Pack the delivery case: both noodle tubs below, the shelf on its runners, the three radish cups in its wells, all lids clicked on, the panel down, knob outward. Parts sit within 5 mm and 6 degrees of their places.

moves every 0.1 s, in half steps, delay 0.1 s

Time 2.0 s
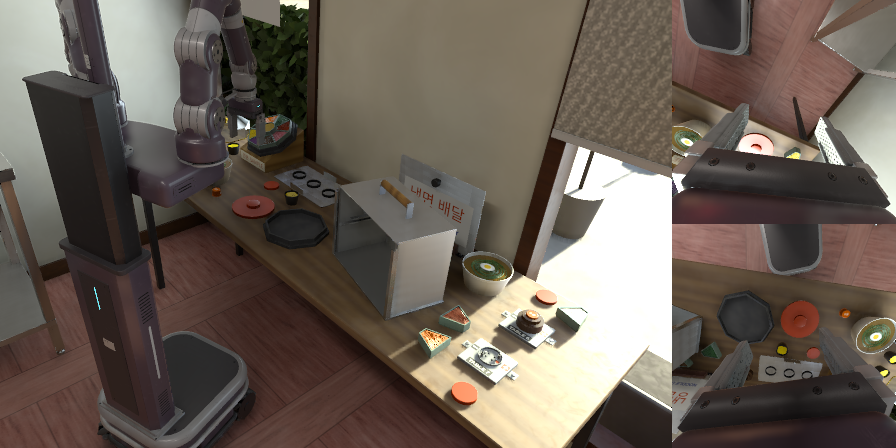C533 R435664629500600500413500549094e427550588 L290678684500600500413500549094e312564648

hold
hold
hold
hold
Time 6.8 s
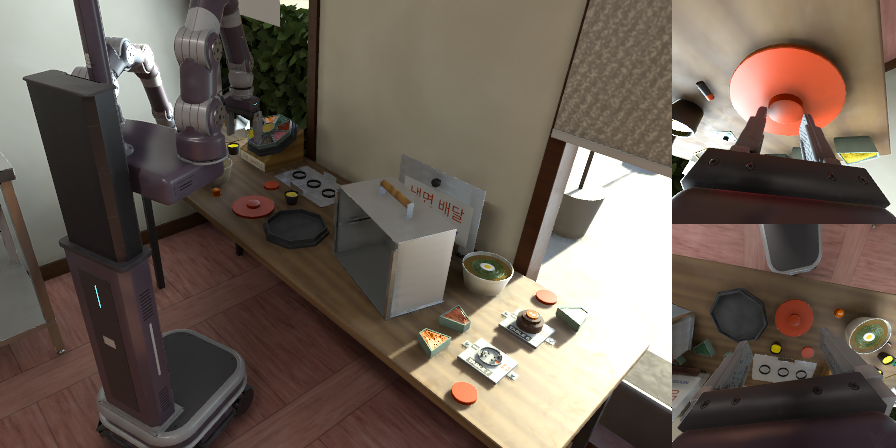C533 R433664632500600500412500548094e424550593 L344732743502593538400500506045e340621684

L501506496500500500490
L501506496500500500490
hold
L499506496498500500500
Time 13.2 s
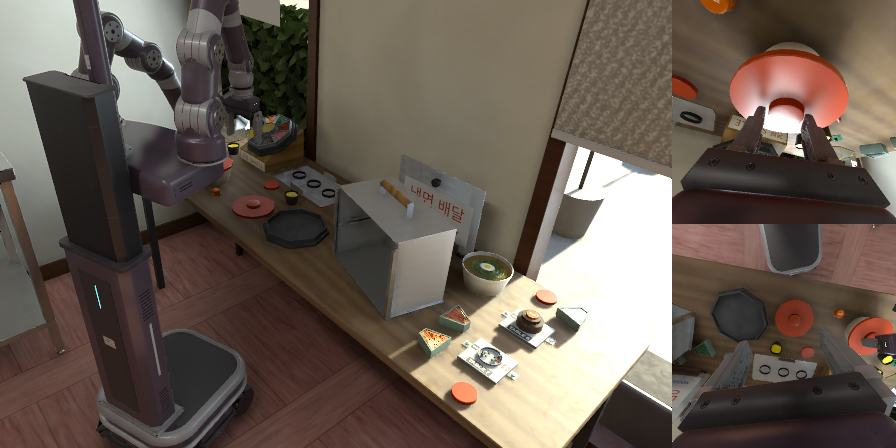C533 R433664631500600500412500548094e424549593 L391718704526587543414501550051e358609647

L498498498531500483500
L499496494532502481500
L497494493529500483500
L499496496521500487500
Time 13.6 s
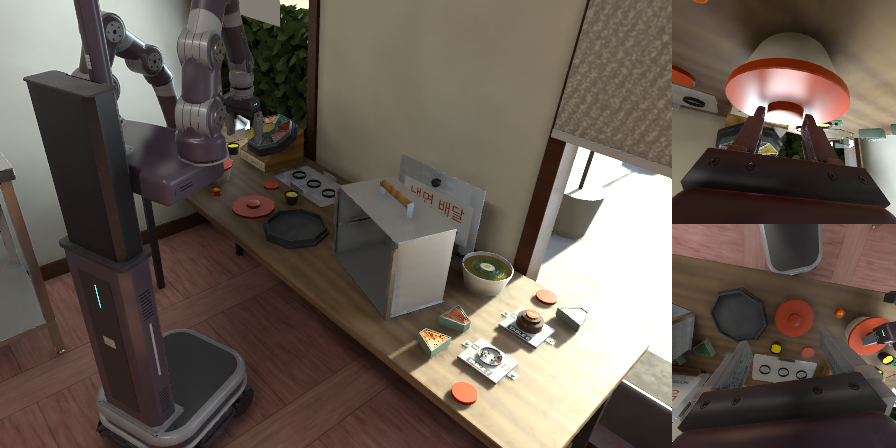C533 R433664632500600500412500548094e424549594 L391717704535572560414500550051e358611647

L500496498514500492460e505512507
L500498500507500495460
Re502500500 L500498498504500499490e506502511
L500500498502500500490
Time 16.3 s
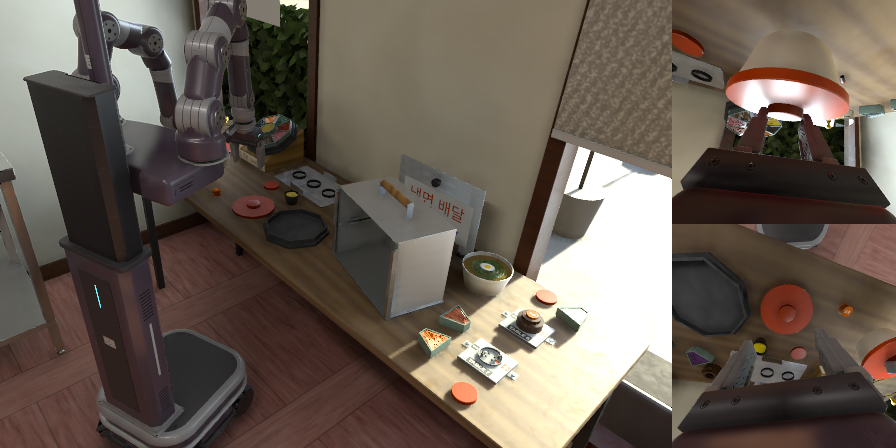C533 R435694642504599517406498535082e429569617 L391702704538565566413500550044e359598649

R503602531519486493497
R503596531519486493500
R503588529518488493500
R502564521513490494500
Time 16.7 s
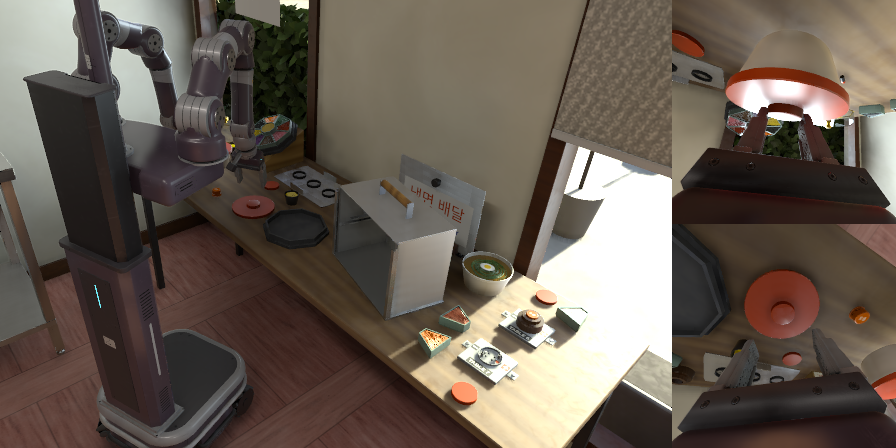C533 R435715649506595530403498525076e432591629 L391702703538565566413500550044e359598649

R502540513509494495500
R499518504
R500506500502498498500
R500498500
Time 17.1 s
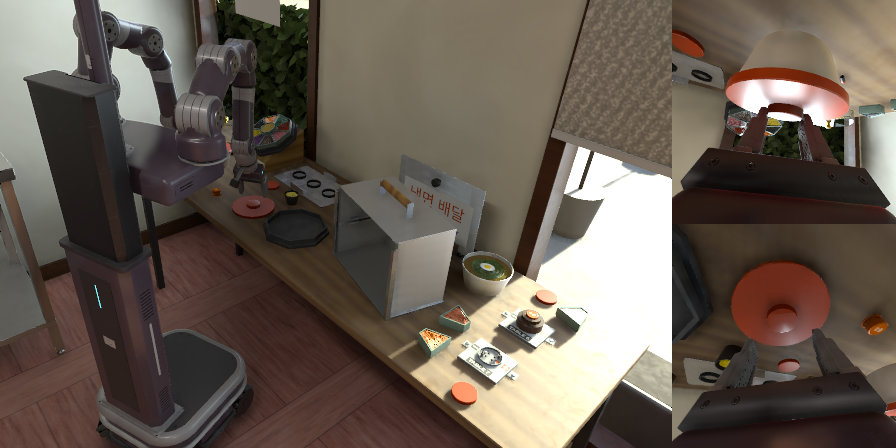C533 R436725652507593536402500520076e432602633 L391702703538565566413500550044e359598649

hold
hold
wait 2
R501496496
hold
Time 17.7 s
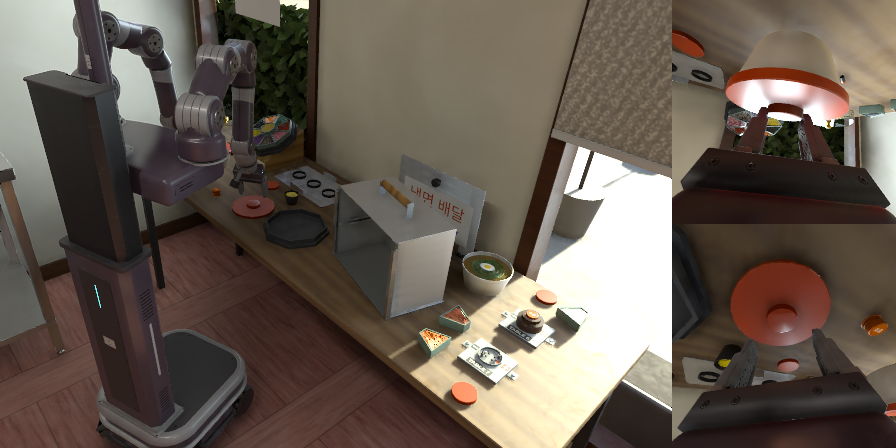C533 R436725652507593536402500520076e432602633 L391702703538565566413500550044e359598649

hold
hold
R498510500
R498522500502500500490
R498532498
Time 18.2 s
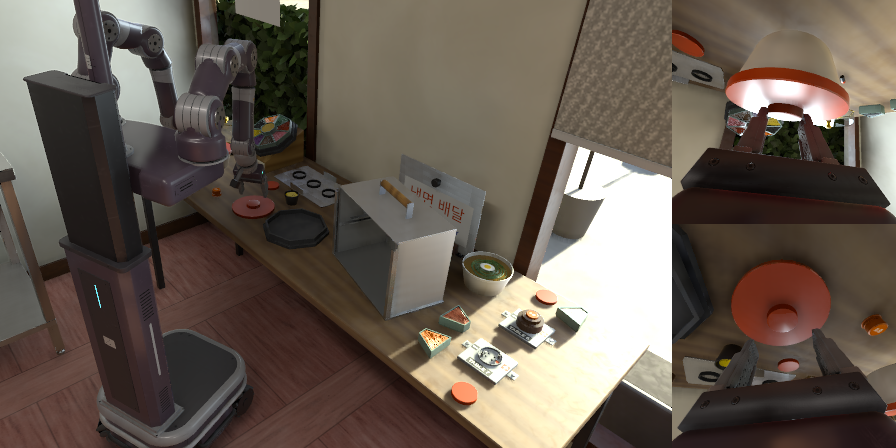C533 R436725652507593536402500520076e432603633 L391702703538565566413500550044e359598649

R498536498500500500493
R498530498
R498520498500500500460
R499510496500500500460
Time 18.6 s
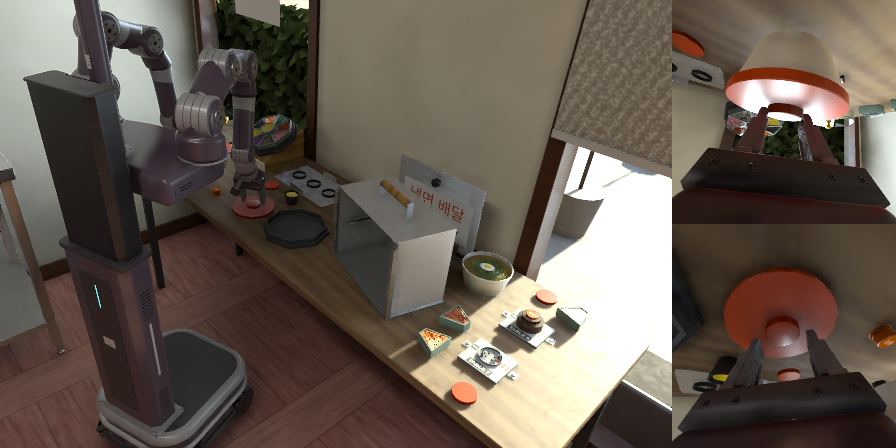C533 R436733652507593537402500520061e432610634 L391702703538565566413500550044e359598649

R499508496500500500490
R499508496500500500490
R499508496500500500490
hold
hold
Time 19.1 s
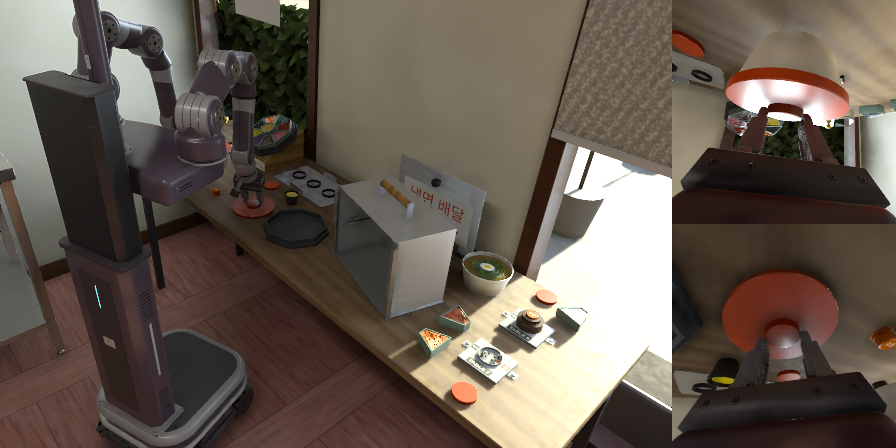C533 R435733652507592538402500520045e432611634 L391702703538565566413500550044e359599649

hold
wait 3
R502490498 L500480498
R504470501498502500500 L500458498
R516438513500504500500 L500426498
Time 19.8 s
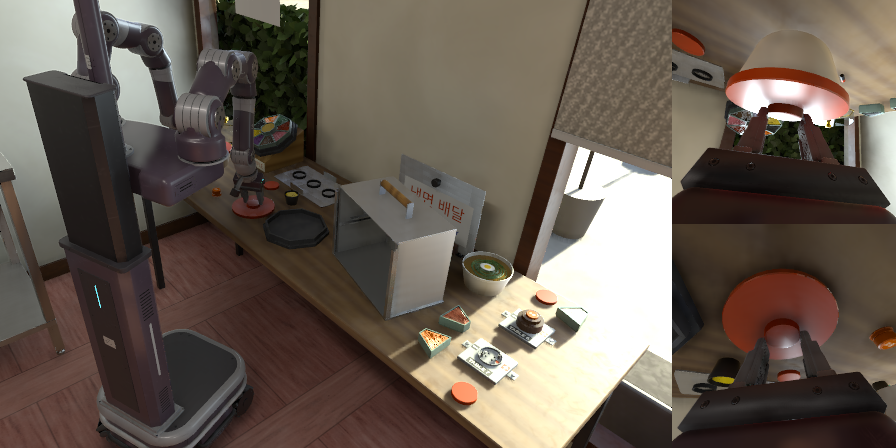C533 R436732653507593537402500520045e432610634 L391700703538565566413500550044e359598649

R525416519500506500500 L498404498
R534404526500508500500 L498390498
R539404531500510500500 L500392498
R541404534500510500500 L502404500
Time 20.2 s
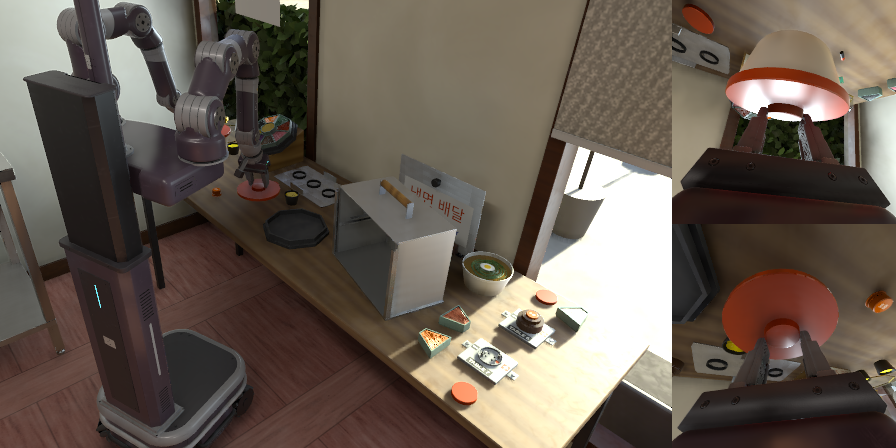C533 R441715657509593537403500524045e434595630 L391681703538565565414500550044e355583642

R541404534500508500500 L502418500
R539406533500508500500 L500434500
R539410531500508500500 L498446500
R530428524 L498454500
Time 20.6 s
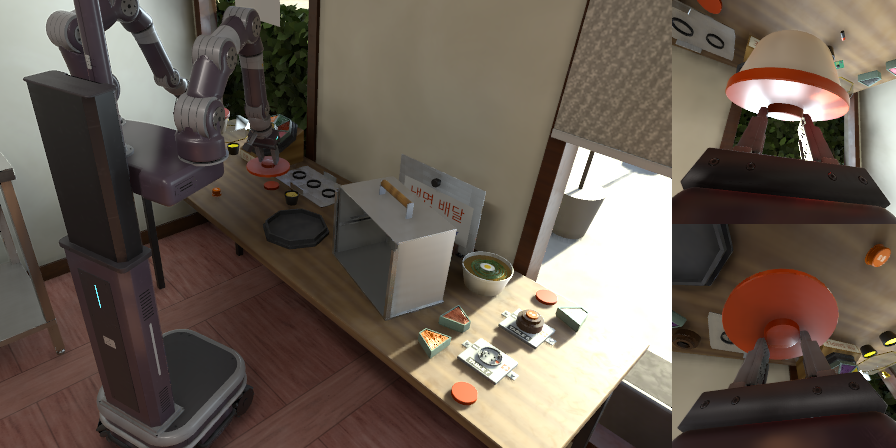C533 R450696664511593536405499530045e436578622 L391666703538565566414500550044e350571634

R522448516500504498500 L498454500
R516460513 L498456500
R514462513500504500500 L498458500
R514462513 L498458500502498498500
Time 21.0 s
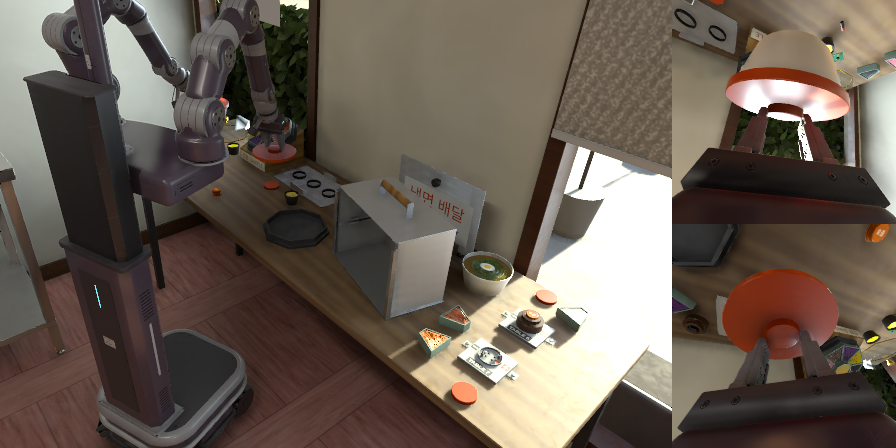C533 R454685668512593536405500533045e436571617 L390657703538565566413500550044e347566629

R517466509500502500500 L498462502
R515470509500502500500 L496466501500498500500
R513470508 L493470503
R511470508 L493470503
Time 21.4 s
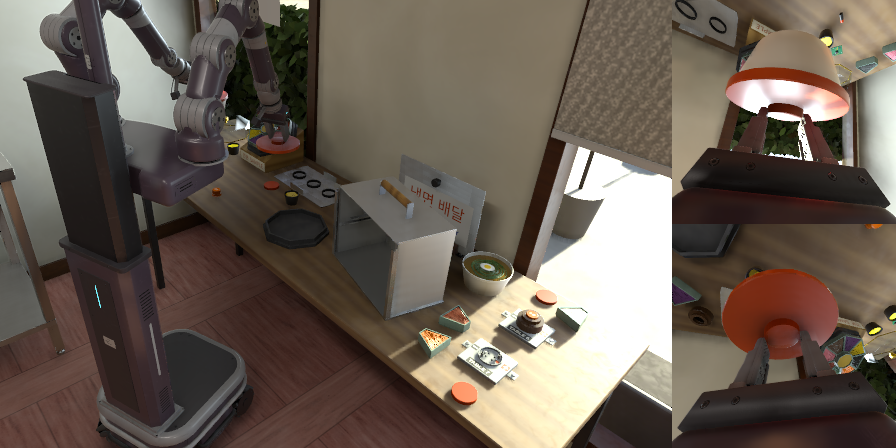C533 R457678670513593535406500535045e436567615 L390650704537565566413500549044e345562626

R511468508500502500500 L494470501502498500500
R513470508 L494470501
R516462511500502500500 L493472505502496498500
R523442518502504500500 L486476510500496498500
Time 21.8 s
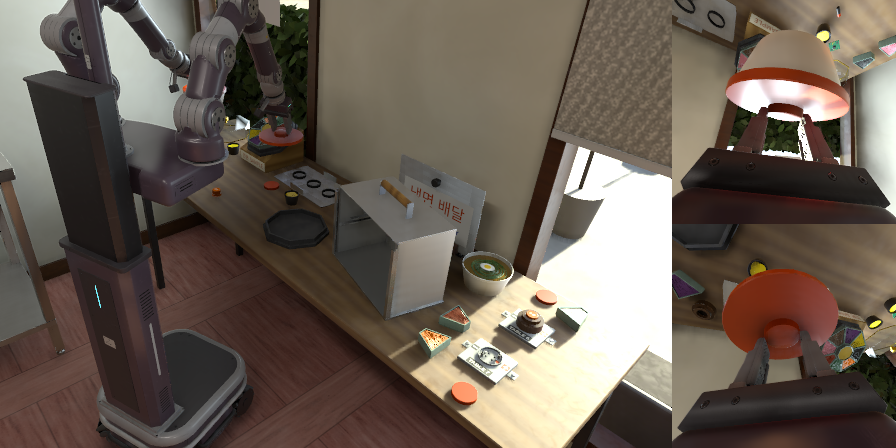C533 R460672672513593535407500536045e436564612 L388645705536565567412500548044e343559624

R527434521 L484482509500496500500
R522446516500504500500 L489490506
R512466510
hold
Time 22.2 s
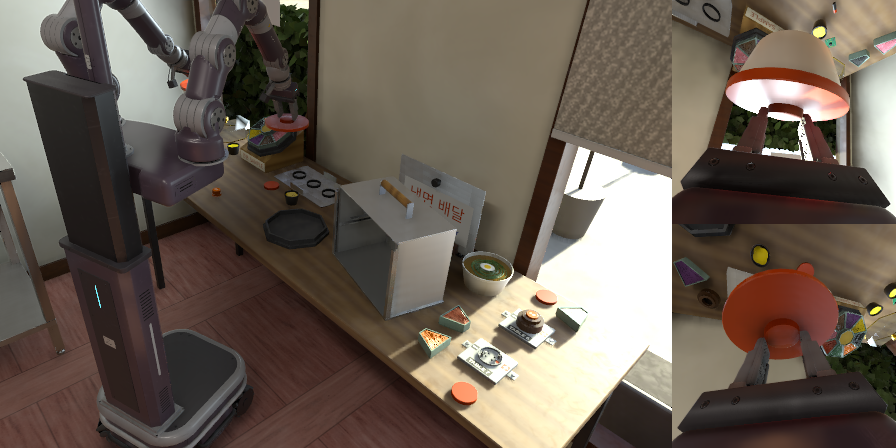C533 R464661676514593535407500538045e437561609 L386642707535565568411500546044e342557623

hold
L499496496
hold
hold
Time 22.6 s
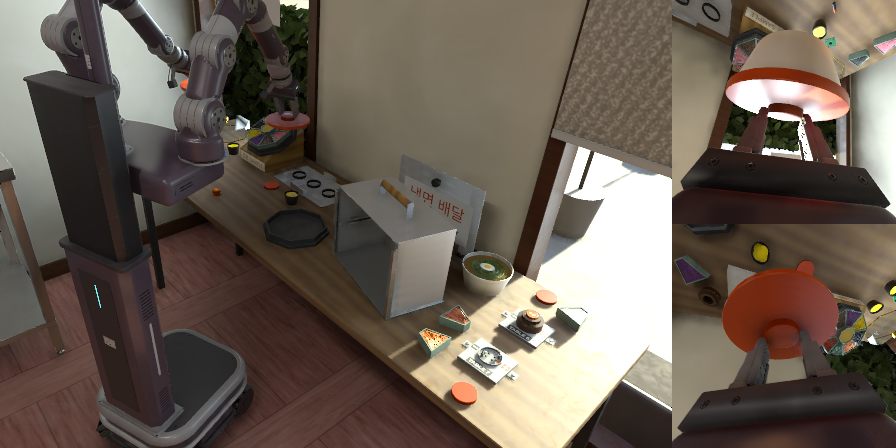C533 R465660677514593535408500538045e436561609 L386642707535565568411500546044e342557623

hold
hold
R499498496
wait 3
B500499500
B500495499
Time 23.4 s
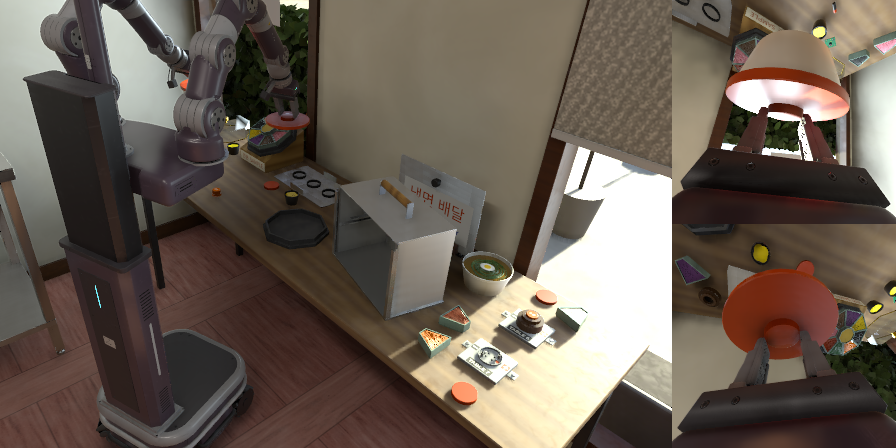C533 R465660676514593535408500538045e436560608 L386642707535565568411500546044e342557623

B499489498
B499482497
B498474497
B498467496
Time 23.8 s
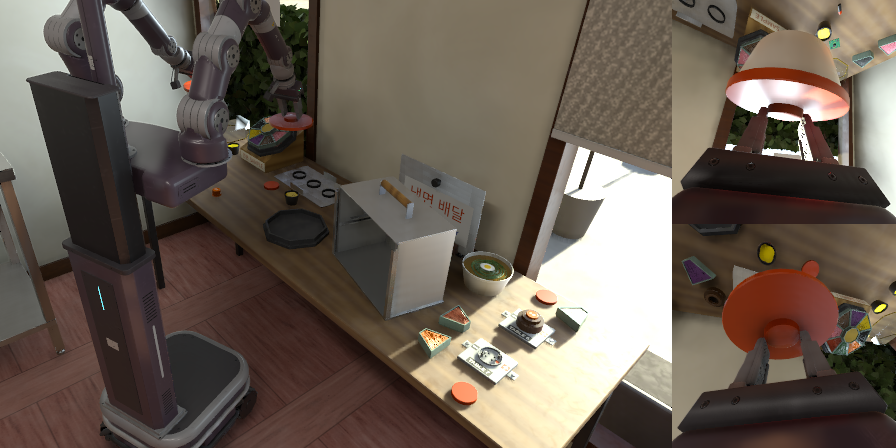C533 R469660673515593534408500539045e440560606 L391643704536565567412500547044e346557621

B497461495
B497456493
B496450492
B496445492
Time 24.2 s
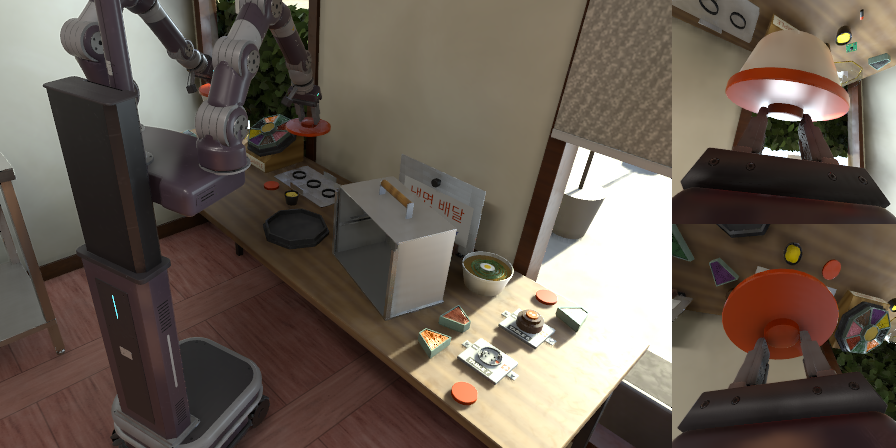C533 R485660662515593534408500540045e454560596 L407643694537565567412500548044e360557613

B496440492
B496436491
B495432490
B494429490
